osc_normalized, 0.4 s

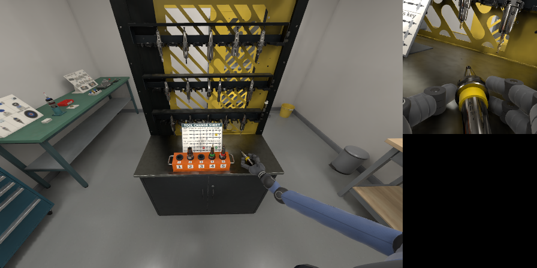R 812 -467 25, 97 15 -18, 17 -97 14, 37, tips 0 -28 173, 15 31 176, -15 32 176. Base. Camera 140 -20 841, 78 -10 -62, -13 -99 -1

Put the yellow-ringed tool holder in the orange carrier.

[0.000, 0.000, 0.000, 0.000, 0.000, 0.000, 0.29, 0.000, -0.051, 0.017, 0.000, 0.028, 0.010, 0.000, 0.031, 0.012, 0.000, 0.000, 0.000]
